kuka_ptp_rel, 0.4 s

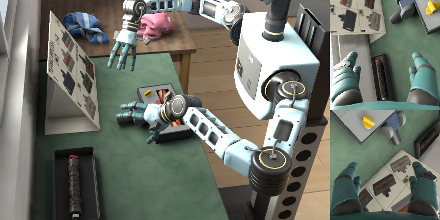R joints 47 73 -40 108 -82 71 150, 498 -265 943, 29 48 -83, 43 70 56, 112, tips 18 -66 131, 19 66 131, -19 66 131, -19 -66 131. L joints 85 63 -87 131 -119 47 -126, 487 88 962, 56 -50 -66, -68 18 -71, 112, tips 19 66 131, 19 -66 131, -19 -66 131, -19 66 131. Torso joints 633. Base. Camera 628 1159 1905, -16 -76 -63, -98 18 4

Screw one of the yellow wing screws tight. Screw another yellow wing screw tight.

R: PTP_REL {A1 -6.03, A2 1.59, A3 3.98, A4 -9.14, A5 16.46, A6 -8.18, A7 -4.08}
L: PTP_REL {A1 -1.05, A2 1.95, A3 0.32, A4 0.18, A5 -1.37, A6 -3.19, A7 -0.18}
